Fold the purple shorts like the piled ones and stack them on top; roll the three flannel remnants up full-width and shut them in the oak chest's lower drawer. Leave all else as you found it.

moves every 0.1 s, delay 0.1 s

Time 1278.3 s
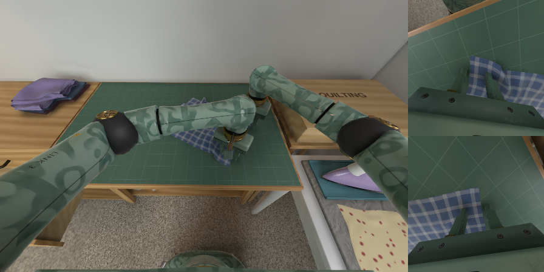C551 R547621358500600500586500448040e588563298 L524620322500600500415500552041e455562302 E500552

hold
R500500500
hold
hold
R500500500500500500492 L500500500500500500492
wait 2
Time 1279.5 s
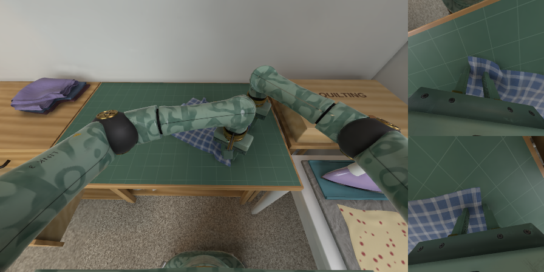C551 R547621358499600500586500448032e588563298 L524620322500600500415499552030e455562302 E500552

L500500500500500499509
hold
hold
hold
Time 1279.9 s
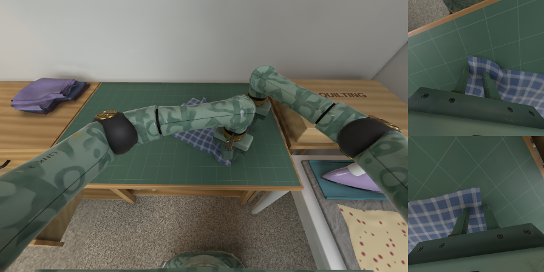C551 R547621358499600500586501448032e588563298 L524620322500600500415500552032e455562302 E500552

R500500499500500499490 L500500500500500500490
R500500499500500499490 L500500500500500500490
R500500499500500500500
hold
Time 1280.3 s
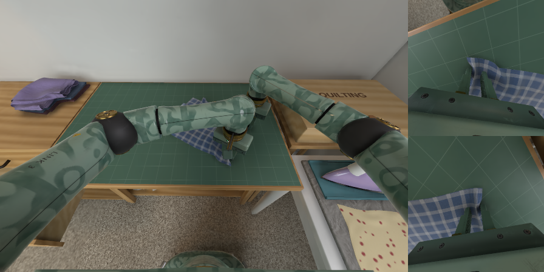C551 R547621358500600500586500448022e588563298 L524620322500600500415500552022e455562302 E500552

hold
R500500500500500500491 L500500499500500500492
hold
R500500500500500500503
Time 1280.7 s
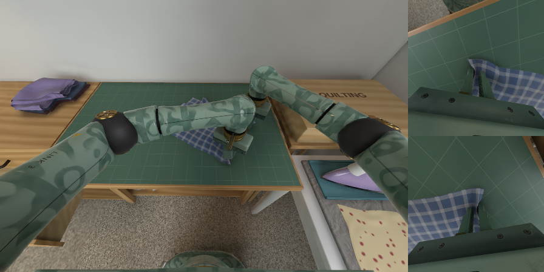C551 R547621358500600500586500448013e588563297 L524620322500600500415500552014e455562302 E500552

hold
R500500500500500500492 L500500500500500500494
R500500500500500500492
L500500500500500500503
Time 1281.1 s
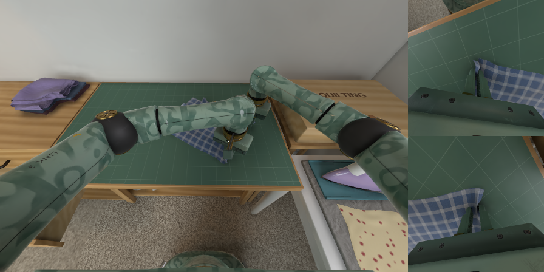C551 R547621358500600500586500448006e588563298 L524620322500600500415500552006e455562302 E500552

R500500499500500500503
R500500499500500500495 L500500500500500500495
hold
hold
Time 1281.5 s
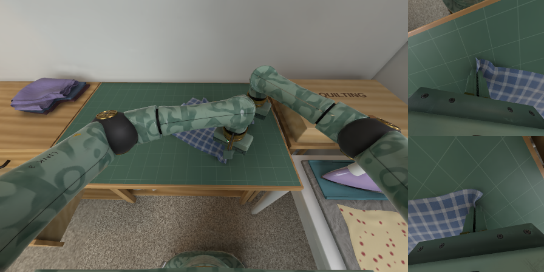C551 R547621358500600500586500448002e588563298 L524620322500600500415500552002e455562302 E500552

hold
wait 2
R499492500 L499492499
R498483500 L499484499
R497477500 L499479499
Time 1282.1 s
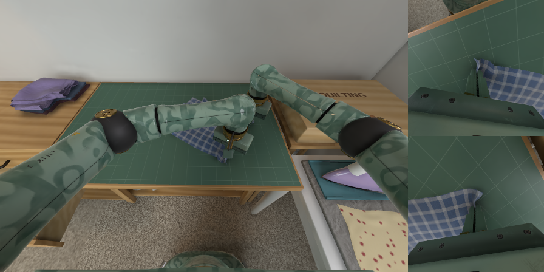C551 R547619358499600500586501448002e588563297 L524618322500600500415500552002e454562302 E500552

R497477498500501500500 L499479499
R498476497500503500500 L495477500500503501500
R498475495501505501500 L492475500501505502500e495487504
R498474494502506502500 L490474499502507502500
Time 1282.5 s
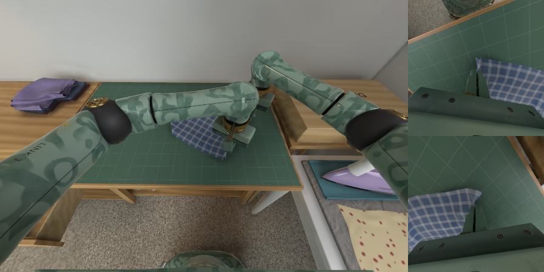C551 R546609357499600501584501446002e589558299 L523609322499600501416499554002e453556304 E500552

R497475493502507503500 L490475499502507503500
R498475493501507503500 L490475500501507503500
R497475493501507502500 L490475500501506503500
R497474494501507502500 L489475500502506502500
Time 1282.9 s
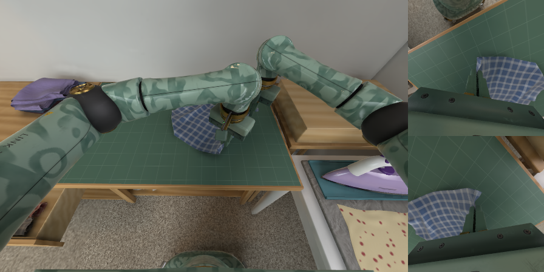C551 R545599355496600504578506438002e594554298 L519598322496600504422495562002e450549306 E500552

R497474494501507502500 L489475500502507502500
R498474494502506503500 L490475500501507503500
R497475493502506503500 L490475499501507503500
R495476489501508502500 L488475497502507502500
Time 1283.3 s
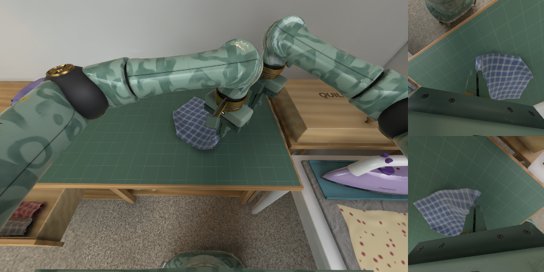C551 R544588352493600507572510431002e597548298 L514588322493600507429491569002e447541307 E500552

R493475484501509501500 L485475494502508502500
R491475482502509501500 L484476493502509502500e486486500
R492476482502509501500 L484476493502510502500
R492477482502509502500 L484477493501509502500
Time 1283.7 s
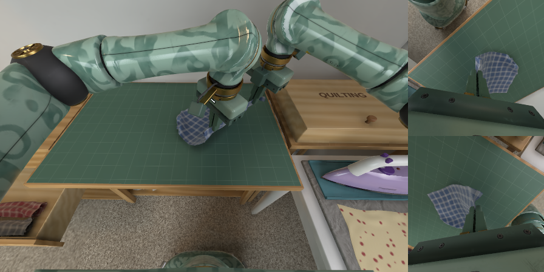C551 R541578346492599511562513423002e600541297 L508578320492599511438487577002e442533307 E500552

R491476482502509502500 L484476493501509502500
R491476481501509502500 L485476493502509501500
R492475482501509501500 L485475493502509501500
R492475482501509501500 L484476493502509502500
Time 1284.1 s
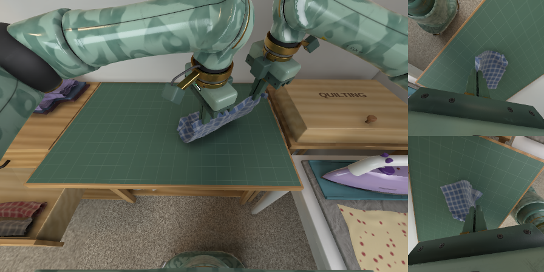C551 R537568339492599515551517416002e603533295 L502568318493599515449483584002e435526306 E500552

R491476482502509501500 L484476493502509502500
R491476482502509502500 L484476493502509502500e486487495
R491476481502509502500e499482497 L485476493501509502500
R493478480501508501500 L488479492501508501500
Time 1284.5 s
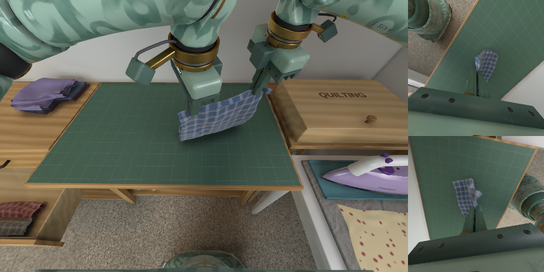C551 R534558332492598519539521410002e603524294 L495558315492598519461480590002e429520304 E500552

R493482479501507500500 L490481490501507501500
R493482479501507500500 L491482488502507501500
R493482479501507501500e499487497 L491482488502507500500e489479490
R494482479501507501500e497478493 L491482488501507500500
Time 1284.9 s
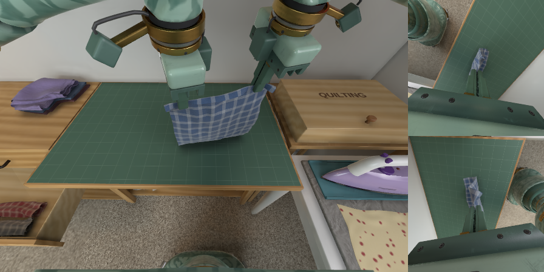C551 R531550323494597522529523407002e602516292 L491550311494597522471477593002e425514302 E500552

R494482479501506500500e498474491 L491481489501506501500
R493481478501507500500e496474491 L491482489501506501500
R493482478501507501500 L492482489502507500500e491485490
R493482479501507501500 L492482488502507500500e489483488
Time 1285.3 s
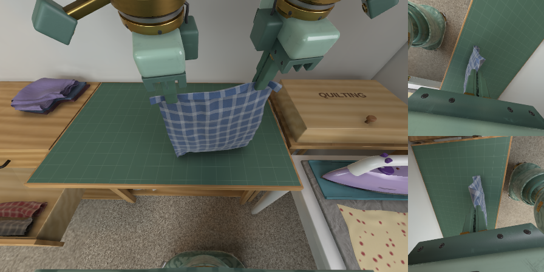C551 R528543315495597524519525405002e601507289 L487542307495597524480475595002e420507298 E500552

R493482478502506500500 L491482487501507501500e488483487
R493482478502506500500 L491482488501507501500
R494482479501506500500 L492483488501506500500
R495486476500506501500 L494486484501505500500e491484486
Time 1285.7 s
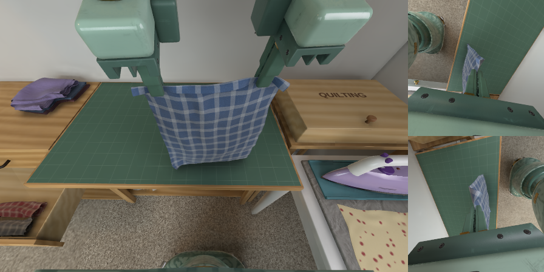C551 R526535306497596527510528404002e599497285 L484535302497596527490473596002e416500293 E500552

R496490471500505501500 L496490478501505500500e493483485
R497492469501504500500 L497492475501504500500
R498493469501504500500 L497492475501504500500e495484485
R497493470500504500500 L497492476500504500500e492475475
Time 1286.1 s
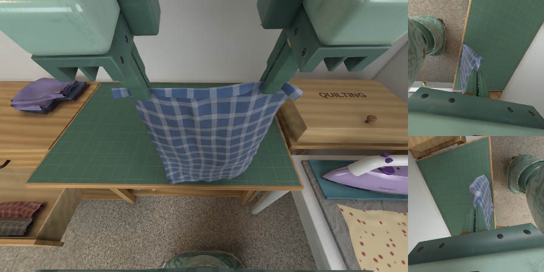C551 R524531295499596529504529404002e597489280 L482531293499596529496471596002e412494287 E500552

R497493471500504500500 L497493478500504500500e490467463
R498495481 L498495485e493476470
Le497490487
hold
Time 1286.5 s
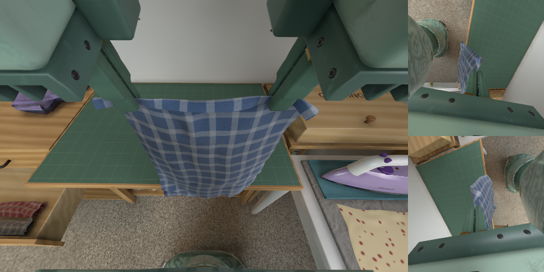C551 R523529285500596530499530404002e595483275 L481528286500596530501470596002e409483276 E500552

hold
hold
hold
R500500499 L500500499
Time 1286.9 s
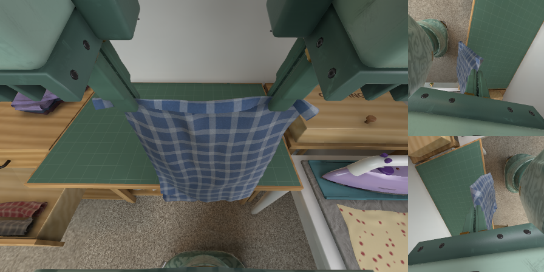C551 R523529285500596529500529404002e595483274 L481529286500596529501471596002e409483275 E500552

R500500499 L501500499
hold
hold
hold
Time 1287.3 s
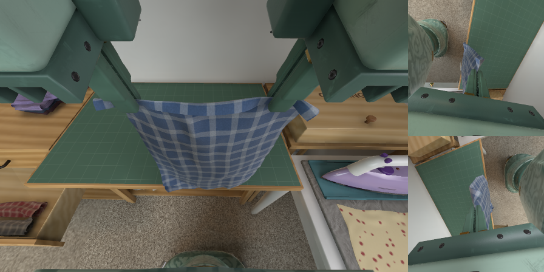C551 R523529285500596529500529404002e595483274 L481529285500596529501471596002e409483275 E500552

hold
hold
hold
hold
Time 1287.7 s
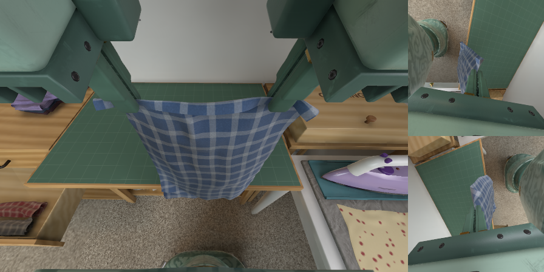C551 R523529285500596529500529404002e595483274 L481529285500596529501471596002e409483275 E500552

hold
R500510499498500500500 L500510499498500500500
R500520499496500500500 L500521499496500500500
R500526500495500500500 L499526500496500500500
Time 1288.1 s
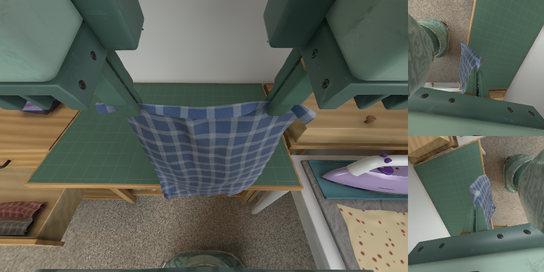C551 R523532285500596527500527404002e595483275 L481532285500596527501473596002e409484276 E500552

R500526500495500500500 L500525499495500500500
R500525499496500500500 L500525498495500500500
R500525499496500500500 L500525498495501500500
R500525499495500500500 L500525499495501500500
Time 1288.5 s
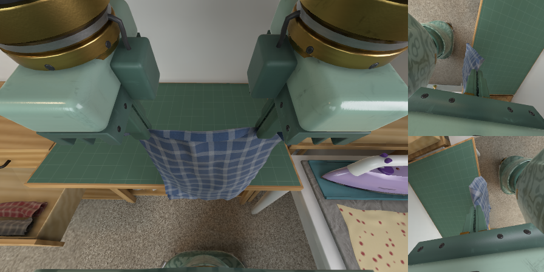C551 R523543285500598521500521402002e595489280 L481542285500598521500479598002e409489281 E500552

R500525499495500500500 L500525499495500500500
R500525499495501500500 L500525499496500500500
R500524501496501500500 L500524500496500500500
R500521509 L500521508498500500500
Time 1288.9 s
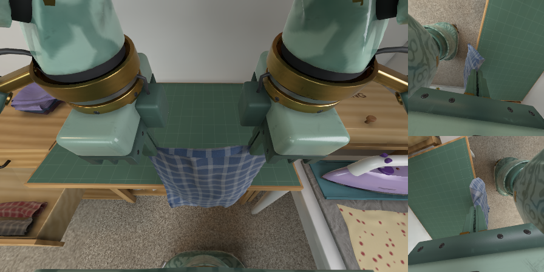C551 R523554285500599514499514401002e595495286 L481553285500599514501486599002e409495287 E500552

R501518517 L500518517
R501517521502500501500e503522511 L500517521502500500500
R500516522503500500500 L500517522503500500500
R500516522503500500500 L500516522503500500500
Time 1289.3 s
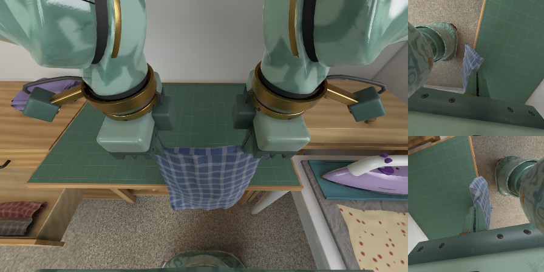C551 R523562292500599514499514401002e596503290 L481561292500599514501486599002e409502291 E500552

R500516522 L500516522503500500500
R500516522502500500500 L500516521
R500516522503500500500 L500516521502500500500
R500516521503500500500 L500516521503500499500
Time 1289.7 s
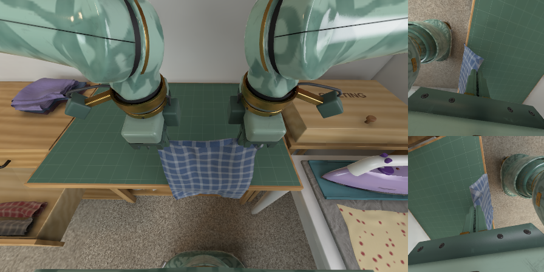C551 R523569301500599517499517401002e596510294 L481568301500599517501483599002e409509294 E500552

R501516521503500500500 L500516522
R501517522 L500517522502500500500
R500517522502500500500 L500517522503500500500
R500516521503500500500 L500516521
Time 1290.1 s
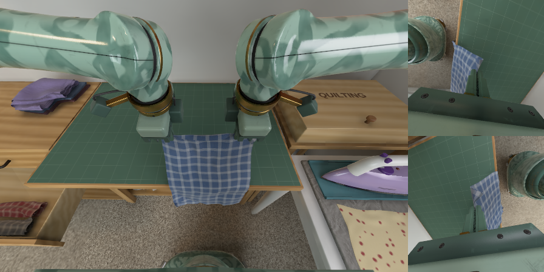C551 R523576310500598520500520402002e596517296 L481576311500598520500480598002e409516297 E500552

R500516521 L500516521503501500500
R500516523503500500500 L500516522503501500500
R500515525504500500500 L501516524504500500500
R500515525505500501500 L500515525504500500500
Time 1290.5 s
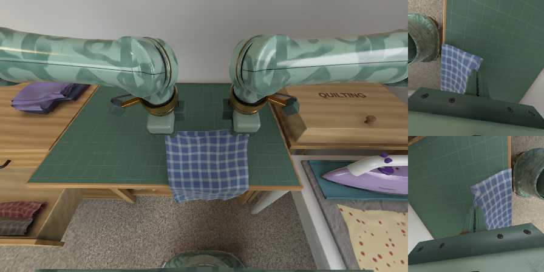C551 R523583320501597523500523403002e595524298 L481583320500597523501477597002e409523299 E500552

R501515525505500501500 L500515525505500500500
R501515525504501500500 L500515525505500500500
R500515525504501500500 L501515525504500499500
R500515525504500500500 L500515525504500499500
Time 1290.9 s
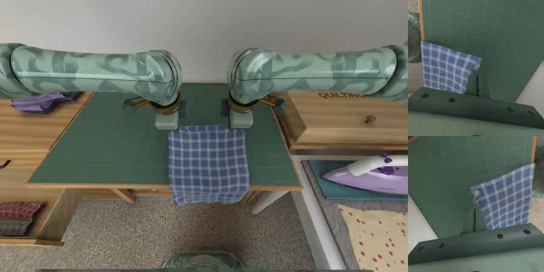C551 R523590331500596529499529404002e595531299 L481590331500596529501471596002e410530300 E500552

R500515525505500500500 L500515525505500500500
R500515525505500500500e496519502 L501515524505500500500
R500515525504500500500 L501515525504500500500
R501515525504500500500 L500515525504500500500
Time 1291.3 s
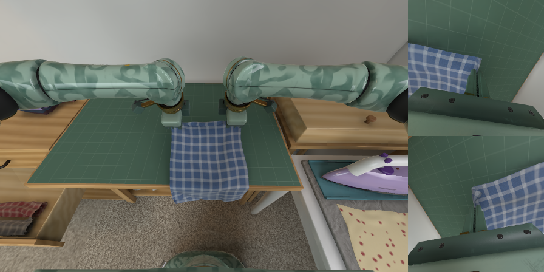C551 R523597341500594534500534406002e593538300 L481596341500594534501466594002e412536301 E500552

R500515525505500500500 L500515525505501500500
R500515524505500500500 L500515525505501500500
R500514525505500500500 L500514525505500499500
R500512527508500501500 L500512526508500499500
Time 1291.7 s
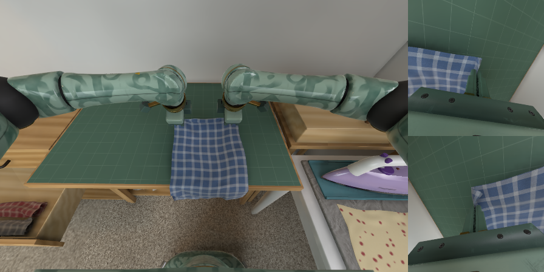C551 R524603352501592539500539408002e590544301 L481603352500592539501461592002e415543302 E500552

R500511527511500501500 L501510527511500500500
R500510527513500500500 L501510527513500500500
R500509528514500500500 L501510528513500500500
R500509528513500500500 L500509528513500500500
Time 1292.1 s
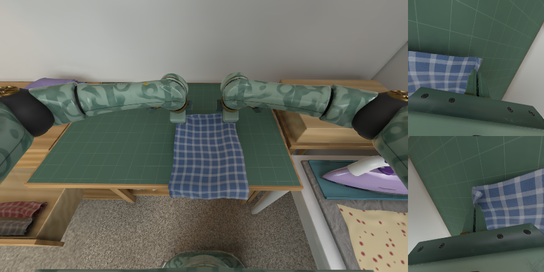C551 R524609363501585552500552415002e588550301 L481608364500585552501448585002e417548303 E500552

R500509528513500500500 L500509527514500500500
R500509527514500500500 L501508527514501499500
R500509527514500500500 L501509527513501499500
R500508527513500500500 L501509527513500500500
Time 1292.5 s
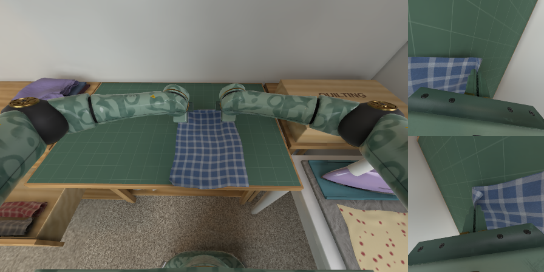C551 R524613375501574567500567426002e584556301 L481612376501574567501433574002e420554302 E500552

R500508525512500500500 L501508526513500500500
R500504516508499500500 L501504516
hold
R499498500502500501500 L500498499501500499500
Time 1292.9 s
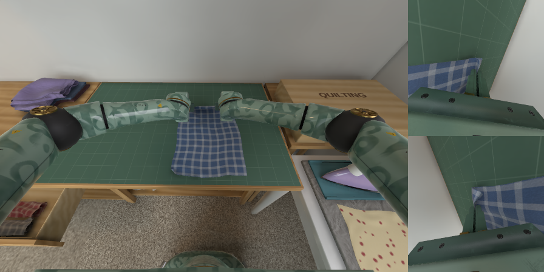C551 R524616384501565576500576435002e580560301 L481615384500565576501424565002e424559302 E500552

L500499499
hold
hold
hold
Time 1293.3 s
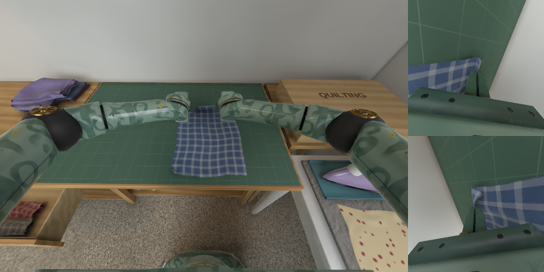C551 R524616384500564577499577436002e581561301 L481615384501564576500424564002e424559302 E500552

hold
R500499500 L501499500
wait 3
R500500496501500500500 L500500496502500500500
R500500492502500500500 L500500491
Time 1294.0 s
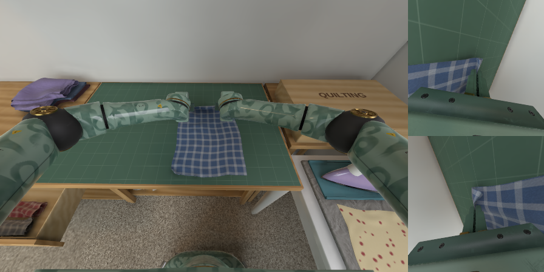C551 R524616384500564577499577436002e581561301 L482615384501565576500424565002e424559302 E500552

R500501489503500500500 L500501489502500500500
R501501489 L500500490503500500500
R500502489502500500500 L500502489
R500502490503500500500 L500503489503500500500
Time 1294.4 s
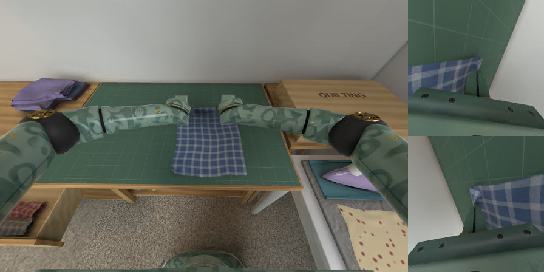C551 R524616380500562579499579438002e583562299 L482616381501562579500421562002e422561301 E500552

R500503490503500499500e504503498 L499503489
R500504490502500499500e504502498 L500503490502500500500
hold
R500501497
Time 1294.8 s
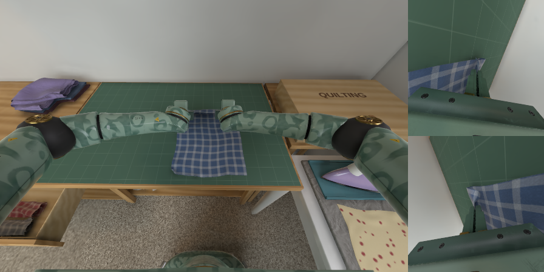C551 R524617376501559581500581441002e585564298 L482617376501559580500420559002e420563299 E500552

R500499499 L500500499
hold
R500499500501500500511 L500499499501500500511
hold
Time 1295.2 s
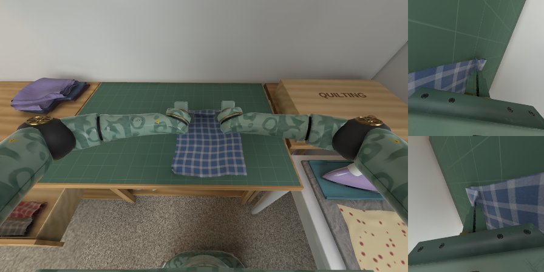C551 R524618376501559581500581441008e585564298 L482617376501559581500419559002e420564299 E500552

R500499499500500500500
R500497497499500500500 L500498497499500500500
R500495493498500500500 L500496493498500500500e497494501
R500494490498500500500 L500494490498500501500
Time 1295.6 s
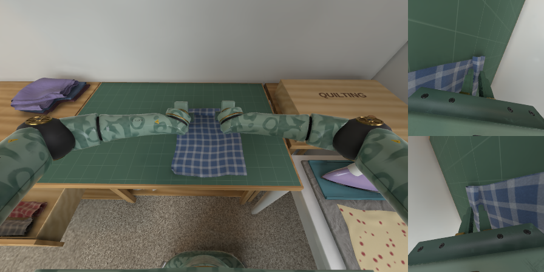C551 R524617375501559581500581441013e585564298 L482617375501559581500419559013e419564299 E500552

R500493489498500500503 L499493489497500501503
R500493492495500500500 L500492492495500500500
R500492496492500500503 L500492497492500500503
R499491499490500501500 L500492499490500500500
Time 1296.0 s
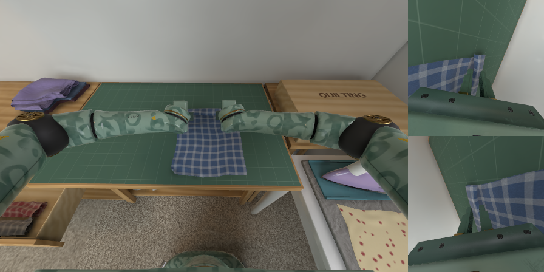C551 R524614371501564577500577436019e587562298 L482614372501564577501423564019e418561300 E500552

R500491499489500501503 L500491499489500500503
R500491499489500500500 L500491499489500500500
R500491499489500500505 L500491499489500500505
R499493495488500500500 L501492495488499500500
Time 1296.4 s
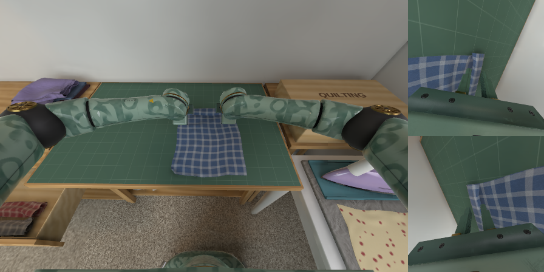C551 R524611371500575566499566425027e587557300 L482611372501575566501434575027e418556301 E500552

R498494488487500500506 L502493489488499500506
R497495484487500500500 L502495484487500500500
R497495482487500500505 L502496483487500500505
R497496482487500500500 L502496483487500500500
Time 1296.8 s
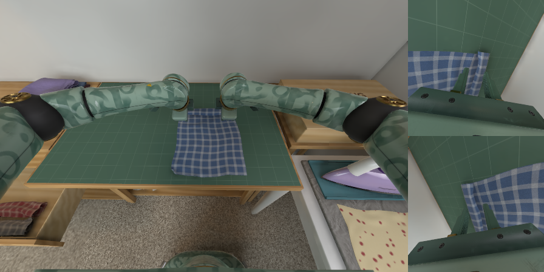C551 R523609366500586551499551414038e585553301 L482608367501586551501449586038e420552303 E500552

R497495483488500500500 L503496482487500500500
R497496487491500500500 L502496487491500500500
R499498493495500500500 L501497494496500500500
L500499498
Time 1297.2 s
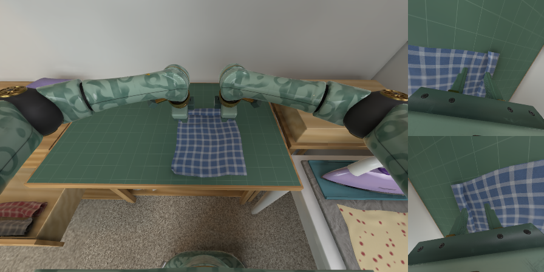C551 R522607360500593538499538407038e584550302 L483607361501592538501462592038e421549303 E500552

hold
R500499500
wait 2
L499500500
hold
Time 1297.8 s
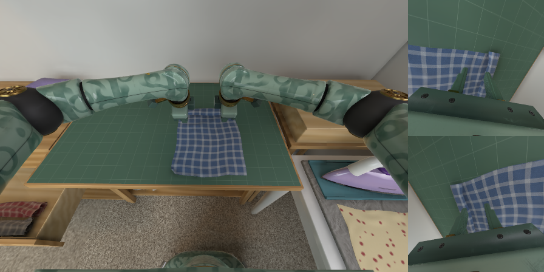C551 R522607360500593537499537407038e584550302 L483607361501593538501462593038e421549303 E500552

hold
R500500497 L500500497499500500500
R502499486497500500500e506494499 L501499486496500501500
R504499473494500500500 L501498473493500501500
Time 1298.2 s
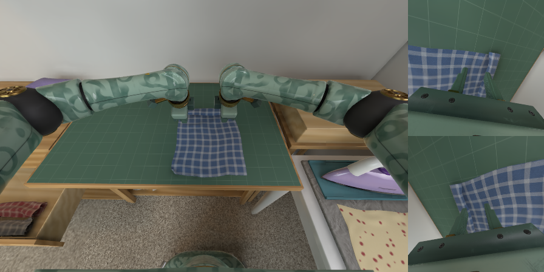C551 R522608359500593537499537407038e584550302 L483607360501593536501464593038e420549303 E500552

R504497466492500500500 L502498466492500500500
R504498465491500500500 L501499465492500500500
R503498465491500500500 L501499465491500500500
R504499465491500500503 L501498464491500500503
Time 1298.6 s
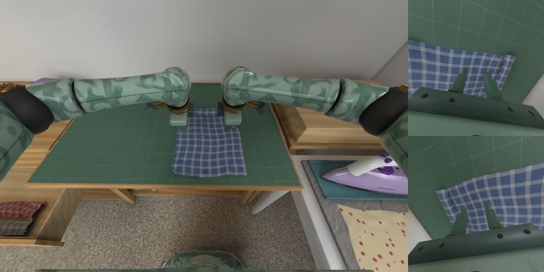C551 R524607346500596526499526404038e589547301 L484607347500596526501474596038e418547303 E500552

R504498464491500500500 L502497464491500500500
R504499465491500500500 L502498465491500500500
R503502466492500500500 L501502466492500501500
R503505468494500500500 L501505467494500501500
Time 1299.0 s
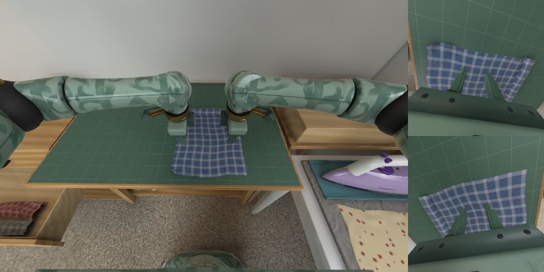C551 R525607332500599515499515401041e593545300 L484606332501599514501485599041e415545302 E500552

R502506469494500500500 L502506469495500500500
R502506469494500500500 L502506469495500500500
R502506469495500500500 L501506469494500500500
R502506469495500500500 L501506469494500500500
